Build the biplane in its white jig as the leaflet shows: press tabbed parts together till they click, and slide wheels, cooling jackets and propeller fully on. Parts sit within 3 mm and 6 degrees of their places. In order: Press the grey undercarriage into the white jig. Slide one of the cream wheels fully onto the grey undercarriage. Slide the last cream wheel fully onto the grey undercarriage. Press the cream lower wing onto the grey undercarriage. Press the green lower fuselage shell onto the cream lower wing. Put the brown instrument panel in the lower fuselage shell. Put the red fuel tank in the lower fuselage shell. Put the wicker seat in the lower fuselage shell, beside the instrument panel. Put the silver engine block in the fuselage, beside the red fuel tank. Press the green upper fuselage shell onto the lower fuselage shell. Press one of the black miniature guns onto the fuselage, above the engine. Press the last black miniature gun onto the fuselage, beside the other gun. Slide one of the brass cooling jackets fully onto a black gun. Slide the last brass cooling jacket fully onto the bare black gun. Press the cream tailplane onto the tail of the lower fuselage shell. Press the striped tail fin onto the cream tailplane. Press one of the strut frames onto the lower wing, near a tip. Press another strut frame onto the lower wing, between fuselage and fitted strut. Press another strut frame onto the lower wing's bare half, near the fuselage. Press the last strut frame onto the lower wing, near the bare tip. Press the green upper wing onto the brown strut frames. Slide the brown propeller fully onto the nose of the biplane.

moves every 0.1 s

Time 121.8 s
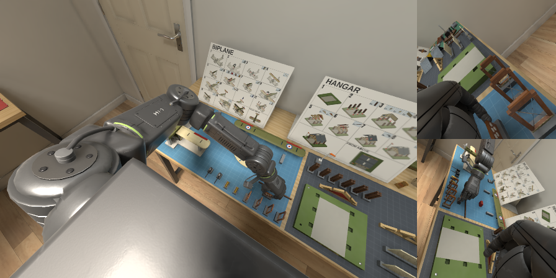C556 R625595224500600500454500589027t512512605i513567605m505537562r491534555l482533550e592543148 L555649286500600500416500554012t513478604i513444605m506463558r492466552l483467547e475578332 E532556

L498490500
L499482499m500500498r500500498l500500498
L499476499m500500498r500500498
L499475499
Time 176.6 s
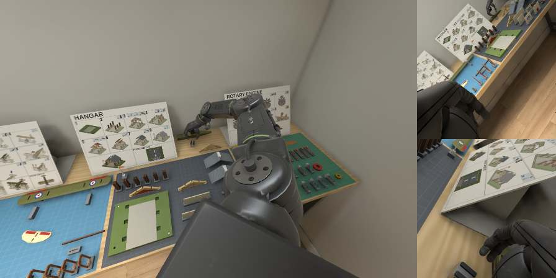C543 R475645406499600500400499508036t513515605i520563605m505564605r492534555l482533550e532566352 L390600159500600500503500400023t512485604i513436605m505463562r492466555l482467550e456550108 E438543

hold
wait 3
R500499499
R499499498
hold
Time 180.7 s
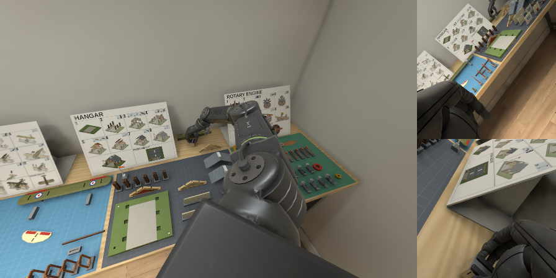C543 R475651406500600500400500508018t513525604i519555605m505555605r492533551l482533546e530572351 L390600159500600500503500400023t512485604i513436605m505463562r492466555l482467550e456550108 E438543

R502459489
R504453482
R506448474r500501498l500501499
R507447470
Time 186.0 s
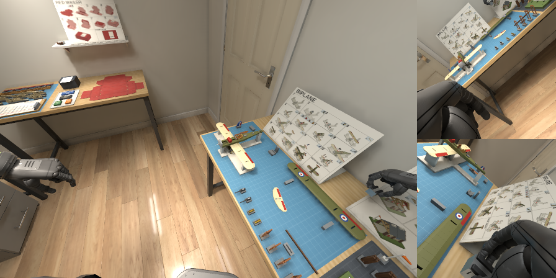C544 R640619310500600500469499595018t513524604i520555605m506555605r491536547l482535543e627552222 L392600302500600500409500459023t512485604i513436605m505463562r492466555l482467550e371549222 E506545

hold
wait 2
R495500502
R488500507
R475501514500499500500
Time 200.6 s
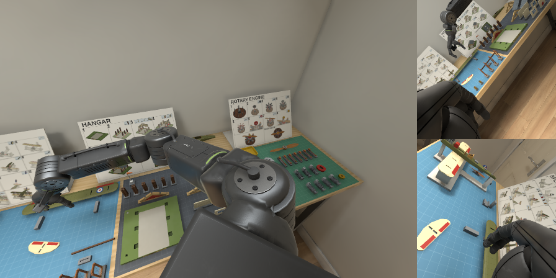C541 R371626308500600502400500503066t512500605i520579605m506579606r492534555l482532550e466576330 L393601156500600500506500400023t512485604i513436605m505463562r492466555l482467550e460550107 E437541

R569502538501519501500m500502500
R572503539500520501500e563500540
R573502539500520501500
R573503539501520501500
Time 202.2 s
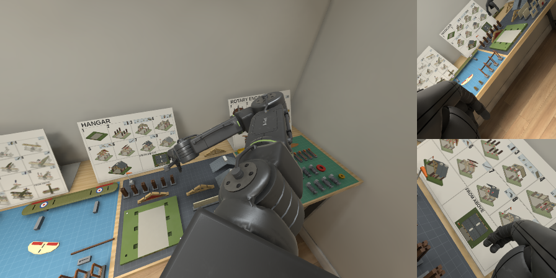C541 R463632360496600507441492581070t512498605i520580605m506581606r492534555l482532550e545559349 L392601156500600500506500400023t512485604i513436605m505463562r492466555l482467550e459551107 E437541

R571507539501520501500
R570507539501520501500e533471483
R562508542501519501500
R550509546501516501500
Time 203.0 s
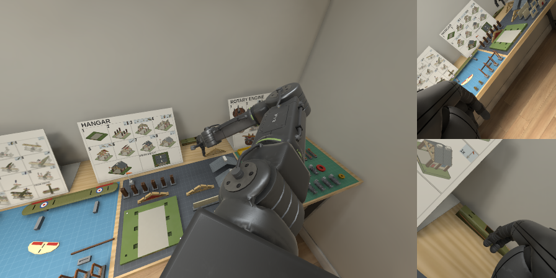C541 R488640393497600509468490594070t512498605i520580605m506581606r492534555l482532550e553551345 L392601156500600500506500400023t512485604i513436605m505463562r492466555l482467550e459551107 E437541

R476517573
R475516572
R476515566
R479513558501500500500
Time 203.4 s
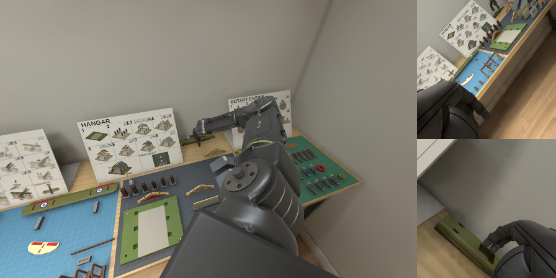C541 R480646416497600509468491594070t512498605i520580605m506581606r492534555l482532550e541562350 L392601156500600500506500400023t512485604i513436605m505463562r492466555l482467550e459550107 E437541

R484510544
R488506530
R493503517
hold
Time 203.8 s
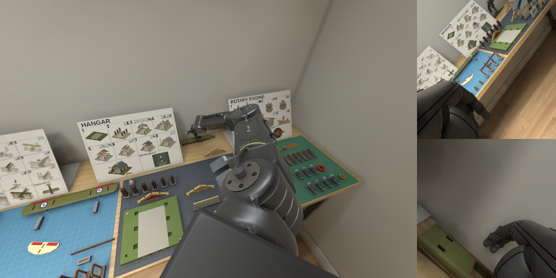C541 R477648426497600509468490594070t512498605i520580605m506581606r492534555l482532550e531570351 L392601156500600500506500400023t512485604i513436605m505463562r492466555l482467550e460550107 E437541

hold
hold
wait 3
R500499499
R500499498
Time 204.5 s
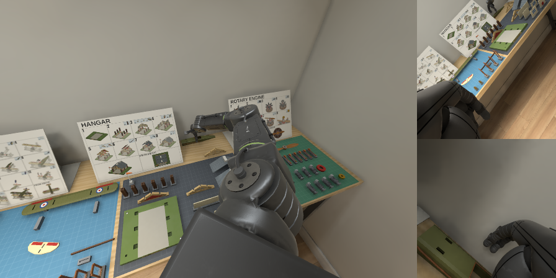C541 R477648426497599510468490594070t512498605i520580605m506581606r492534555l482532550e530570351 L392601156500600500506500400023t512485604i513436605m505463562r492466555l482467550e459550107 E437541

hold
R500499498
hold
hold
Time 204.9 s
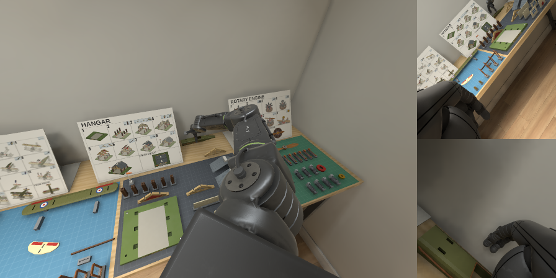C541 R476648426497599510468490594070t512498605i520580605m506581606r492534555l482532550e530570351 L392601156500600500506500400023t512485604i513436605m505463562r492466555l482467550e459550107 E437541

hold
R500501499
R499503499
R499505499
R499506499
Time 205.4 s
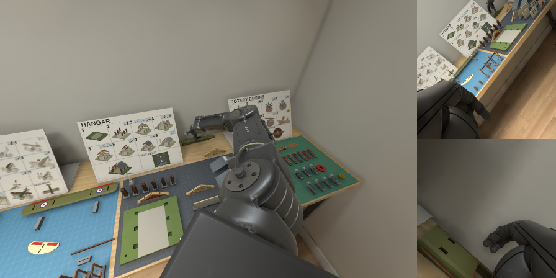C541 R476649426497599510468490594070t512498605i520580605m506581606r492534555l482532550e529571351 L392601156500600500506500400023t512485604i513436605m505463562r492466555l482467550e459550107 E437541

R499508498500500501500
R499510498
R499514498
R500517499
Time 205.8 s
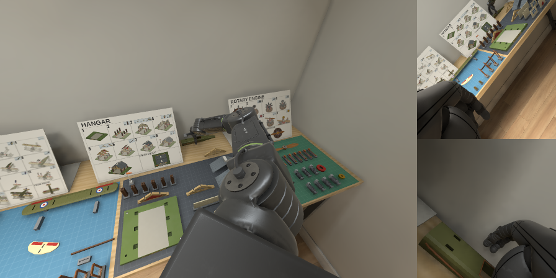C541 R475652425496599510468490594070t512498605i520580605m506581606r492534555l482532550e528573351 L392601156500600500506500400023t512485604i513436605m505463562r492466555l482467550e459550107 E437541

R500518499
R500516500
R501510500
hold
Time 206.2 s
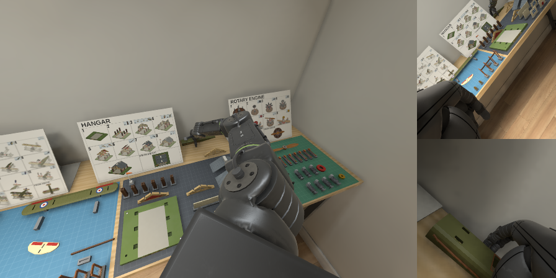C541 R475658425496599510468490594070t512498605i520580605m506581606r492534555l482532550e525576350 L392601156500600500506500400023t512485604i513436605m505463562r492466555l482467550e459550107 E437541

hold
R501500499
hold
hold
Rt500504500i500495500m500495500
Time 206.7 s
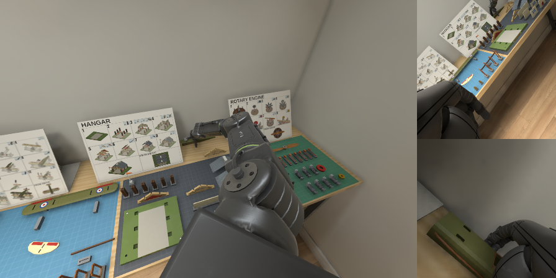C541 R475658425496599510468490594069t512498605i520580605m506580606r492534555l482532550e525576350 L392601156500600500506500400023t512485604i513436605m505463562r492466555l482467550e459551107 E437541

hold
Ri500495500
Rt500504500i500495500m500495500
Rt500505500i500495500m500495500
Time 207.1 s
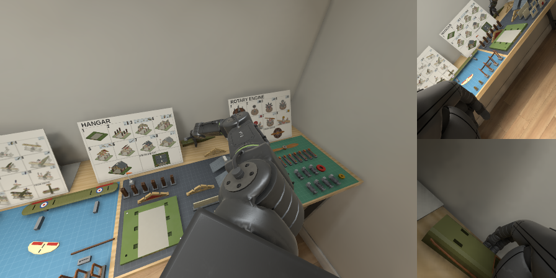C541 R475658425496599510468490594061t512501605i520574605m505575606r492534555l482532550e525576351 L392601156500600500506500400023t512485604i513436605m505463562r492466555l482467550e459551107 E437541

Ri500495500m500495500
Rt500505500i500495500m500495500
Rt500505500i500495500m500495500
Rt500505500i500495500m500495500
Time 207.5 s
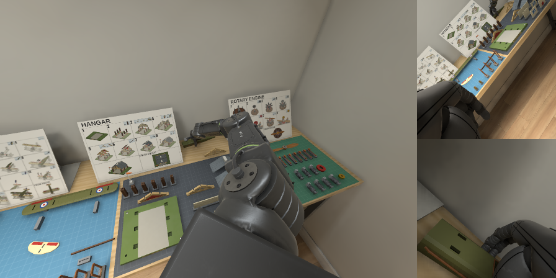C541 R475658425496599510468490594049t512506604i520567605m505568606r492534555l482532550e525576350 L392601156500600500506500400023t512485604i513436605m505463562r492466555l482467550e459551107 E437541

Rt500505500i500495500m500495500
Rt500505500i500495500m500494500
Rt500505500i500495500m500494500
Rt500505500i500495500m500494500
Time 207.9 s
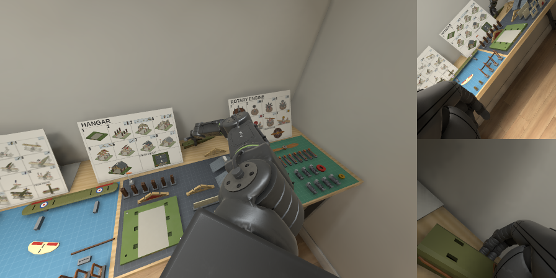C541 R475658425496599510468490594039t512510604i520561605m505562606r492534555l482532550e525576350 L392601156500600500506500400023t512485604i513436605m505463562r492466555l482467550e459550107 E437541

Rt500505500i500495500m500494500
Rt501500500i500495500m500500499
Ri500495500
Rt501506500i500499500m500496499
Rt501513499i499497499m500493499r500500498l501501498
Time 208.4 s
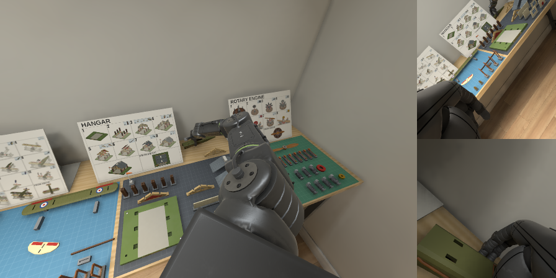C541 R475658425496599510468490594036t512510605i520557606m506560605r492534555l482532550e525576350 L392601156500600500506500400023t512485604i513436605m505463562r492466555l482467550e459550107 E437541

Rt501517498i499495498m499491498
Ri499494498r500500497l501500498
Rt501516497i499493498m499491497l500500498
Rm500491497r500500498
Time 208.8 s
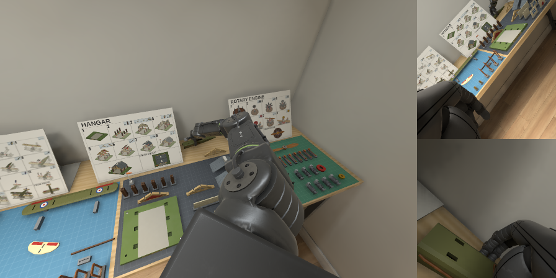C541 R475658425496599510468490594034t512512604i520557605m505559606r492534552l482533547e525576350 L392601156500600500506500400023t512485604i513436605m505463562r492466555l482467550e459550107 E437541

R501497500r500500498l500500498
R501493500
R501485500t500516498r500500498l501501498
R501477499
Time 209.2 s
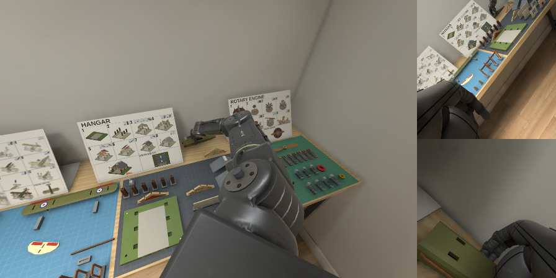C541 R475656425497599510468490594034t513512604i520557605m505559605r492534550l482534545e526575350 L392601156500600500506500400023t512485604i513436605m505463562r492466555l482467550e459550107 E437541

R502472492r500500498l500501498
R506471482
R510474468
R515479455r500501499l500501499
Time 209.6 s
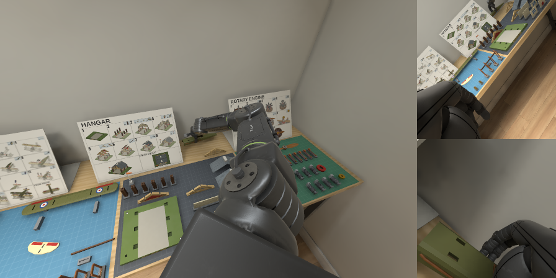C541 R477647419497599510468489594034t512512605i520557605m505559605r492534549l482534544e534569351 L392601155500600500506500400023t512485604i513436605m505463562r492466555l482467550e459550107 E437541

R519482446
R520484441
R521484439
R520485439r500501499
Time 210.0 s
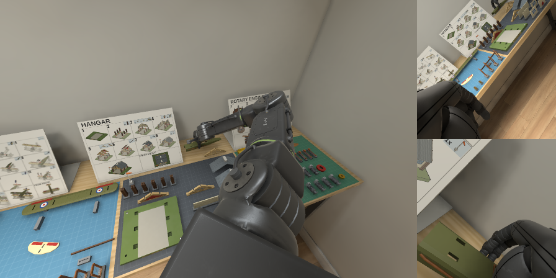C541 R483642401496599511468488594034t512512605i520557605m505559605r492535548l482535543e546558348 L392601156500600500506500400023t512485604i513436605m505463562r492466555l482467550e459550107 E437541

R521485439
R521486439e526474486
R518484447e523478486
R511480461
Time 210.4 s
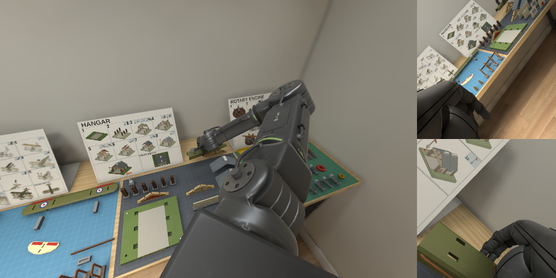C541 R489637385496599511468488594034t512512605i520557605m505559605r492536547l482535543e555549344 L392601156500600500506500400023t512485604i513436605m505463562r492466555l482467550e459551107 E437541

R501475484
R490471509
R481470528
R477473539
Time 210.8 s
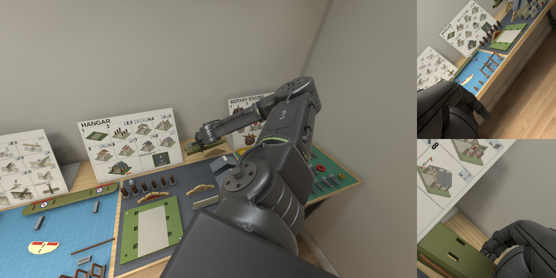C541 R487629384497599510468489594034t512512605i520557605m505559605r492536547l482535543e557546343 L392601156500600500506500400023t512485604i513436605m505463562r492466555l482467550e459551107 E437541

R478479537t499516497
R482485530
R489491519
R494495510
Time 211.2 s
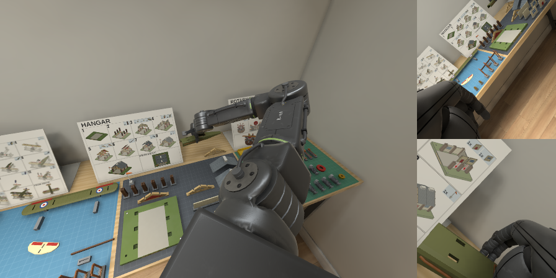C541 R481624395497600509468490594034t511512604i520557605m505559605r492536547l482535543e554549345 L392601156500600500506500400023t512485604i513436605m505463562r492466555l482467550e459550107 E437541

hold
hold
hold
hold
B501503498
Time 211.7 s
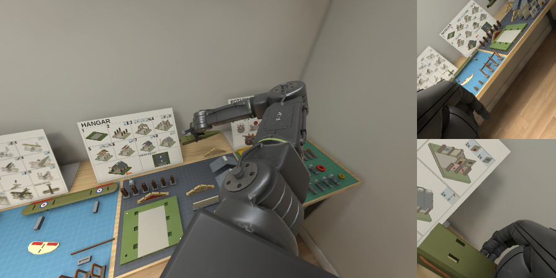C541 R480623396496599510468490594034t511512604i520557605m505559605r492536547l482535543e553549345 L392601156500600500506500400023t512485604i513436605m505463562r492466555l482467550e459551107 E437541

B503508494
B505515490
B507521487
B509527483
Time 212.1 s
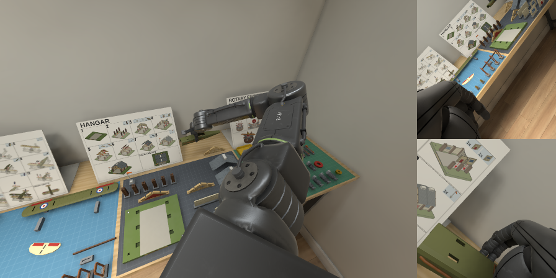C541 R480624395496599510468490594034t511512604i520557605m505559605r492536547l482535543e552549343 L392601155500600500506500400023t512485604i513436605m505463562r492466555l482467550e457550105 E437541

Rt501516498i500494499m500490497 B511532479
B513538475
B514543472
B516547469
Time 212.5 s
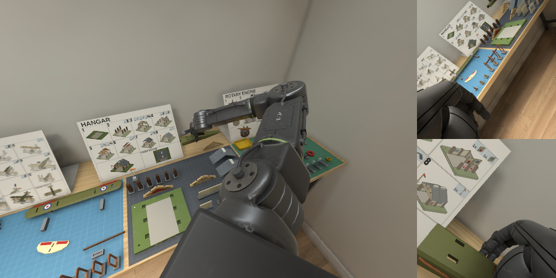C541 R480623396496599510468490594034t511511604i520557605m506559606r492536547l482535543e553549345 L392601155500600500506500400023t512485604i513436605m505463562r492466555l482467550e459550106 E437541

B518551466
B520556463
B521559461
B522562459
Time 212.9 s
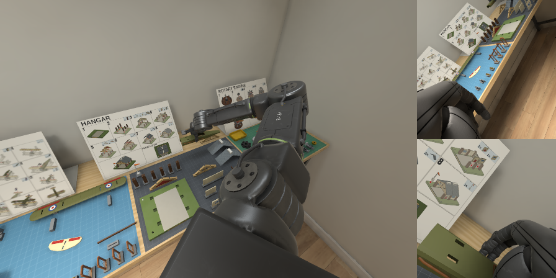C541 R480623396496599510468490594034t511511605i520557605m506559606r492536547l482535543e552549342 L392601155500600500506500400023t512485604i513436605m505463562r492466555l482467550e455551105 E437541

R500499499t502516498 B523565458
B524567456
B525568455
B526569454
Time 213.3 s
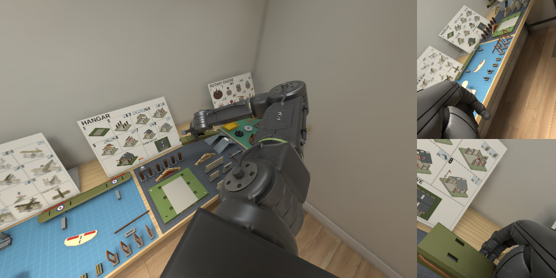C541 R480623396496599510468489594034t512511605i520557605m506558606r492536547l482535543e553549345 L392601156500600500506500400023t512485604i513436605m505463562r492466555l482467550e459551107 E437541

B526570454
B525569454
B525569455
B525568455
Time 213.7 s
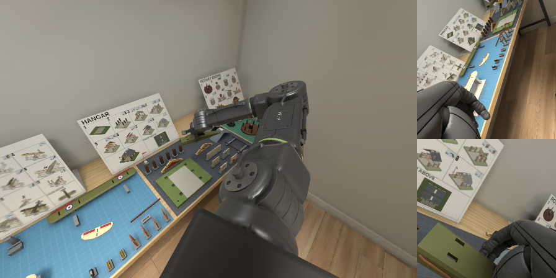C541 R480623396496599510468489594034t512511605i520557605m506558606r492536547l482535543e553549345 L392601156500600500506500400023t512485604i513436605m505463562r492466555l482467550e459551107 E437541

B524566456
B523564458
B522561460
B521558462
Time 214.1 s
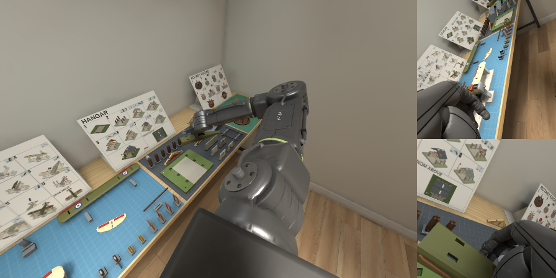C541 R480623396496599510468489594034t512511605i520557605m506558606r492536547l482535543e553549342 L392601156500600500506500400023t512485604i513436605m505463562r492466555l482467550e455551106 E437541

B519555464
B517551466
B516546469
B515541473
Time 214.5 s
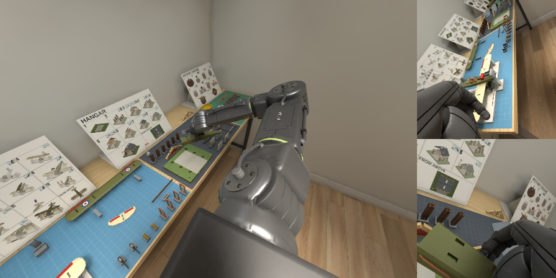C541 R480623396496599510468489594034t512511605i520557605m506558606r492536547l482535543e554549346 L392601156501600500506500400023t512485604i513436605m505463562r492466555l482467550e459551108 E437541

B513536477
B510531480
B508525483
B506519487
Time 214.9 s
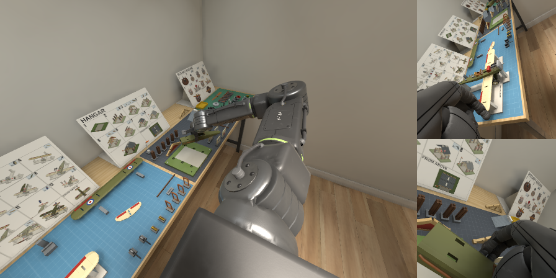C541 R480623396497599510468489594034t512511605i520557605m506558606r492536547l482535543e554549345 L392601156501600500506500400023t512485604i513436605m505463562r492466555l482467550e460551107 E437541

B504513492
B502507496
hold
hold
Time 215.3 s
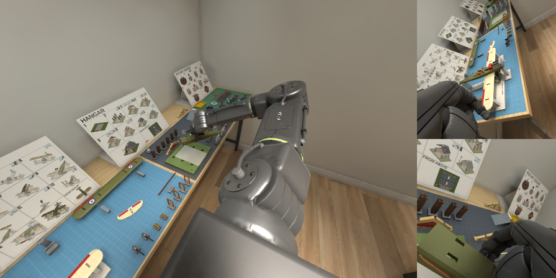C541 R480623396497599510468489594034t512511605i520557605m506558606r492536547l482535543e554549345 L392601156500600500506500400023t512485604i513436605m505463562r492466555l482467550e460551107 E437541

hold
hold
hold
E501500
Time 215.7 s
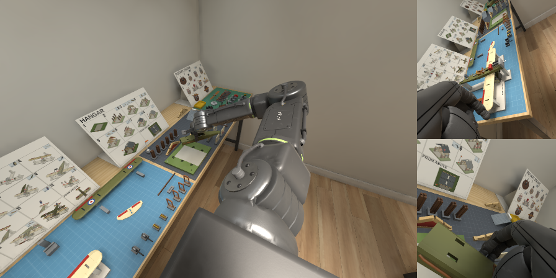C541 R480623396496599510468490594034t512511605i520557605m506558606r492536547l482535543e553549345 L392601156500600500506500400023t512485604i513436605m505463562r492466555l482467550e459551107 E437541

E513501
E535504
E565508
E596511
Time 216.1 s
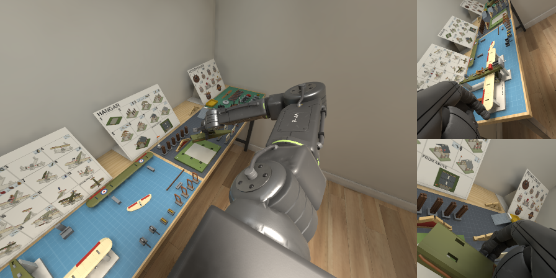C541 R494623397497599510476490596034t512511605i520557605m506558606r492536547l482535543e562549340 L387601164500600500498500400023t512485604i513436605m505463562r492466555l482467550e450550110 E441542

E623515
E644517
E658519
E664520
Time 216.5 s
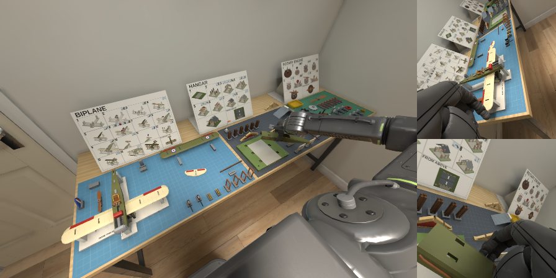C545 R579622377503599510527490596034t512511605i520557605m506558606r492536547l482535543e610548293 L370599230500600500448500415023t512485604i513436605m505463562r492466555l482467550e397549151 E471545

E662519
E653518
E635516
E612514
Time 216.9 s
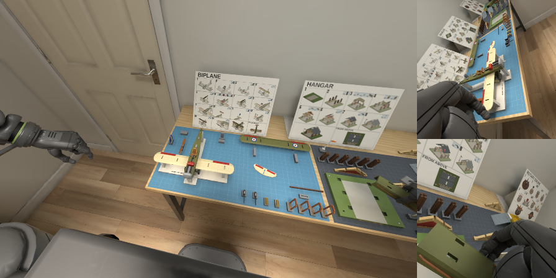C550 R654620293508599506582490556034t512511605i520557605m506558606r492536547l482535543e625546208 L399598312500600500406500467023t512485604i513436605m505463562r492466555l482467550e371547234 E511550

E582510
E549506
hold
hold
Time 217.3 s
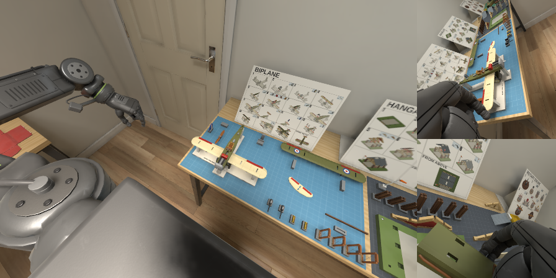C552 R666619235510599503596490525034t512511605i520557605m506558606r492536547l482535543e610545166 L434597342500600500400500502023t512485604i513436605m505463562r492466555l482467550e380546279 E531552

hold
hold
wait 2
R495500503500498500500
R488500507500495500500
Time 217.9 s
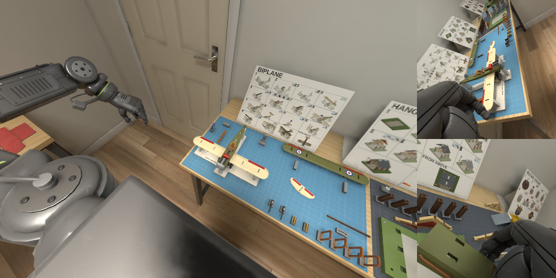C552 R666619234510599503597490524034t512511605i520557605m506558606r492536547l482535543e609545165 L435597342500600500400500503023t512485604i513436605m505463562r492466555l482467550e380546280 E532553

R476500515500490500500
R465500523500485500500
R452500533500480499500
R442500540500476499500
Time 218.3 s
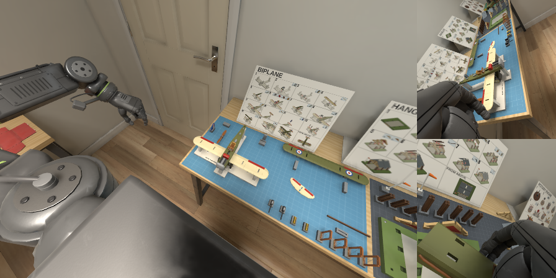C552 R657619240510599504592489537034t512511605i520557605m506558606r492536547l482535543e609545165 L435597342500600500400500503023t512485604i513436605m505463562r492466555l482467550e380546280 E532553

R436500543500473499500
R433500545500472500500
R433500545500471500500
R433501546500471500500
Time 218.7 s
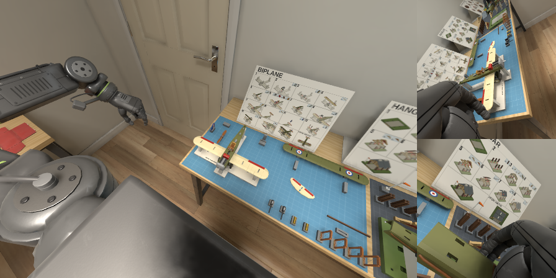C552 R639619253510599506579488560034t512511605i520557605m506558606r492536547l482535543e611548168 L435597342500600500400500503023t512485604i513436605m505463562r492466555l482467550e381546280 E532553

R433501546500471500500
R433501546500471500500
R433500546500471500500
R432500545500471500500
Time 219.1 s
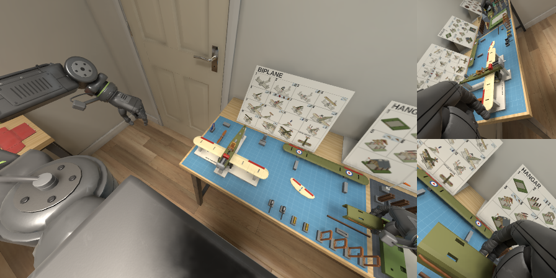C552 R617620268508599508556489582034t513511605i520557605m506558606r492536547l482535543e615556176 L435597342500600500400500503023t512485604i513436605m505463562r492466555l482467550e381546280 E532553

R433500545500471500500e511532542
R433500545500471500500
R433500546500471500500t500516498i499495499m499490496
R433500546500471500500
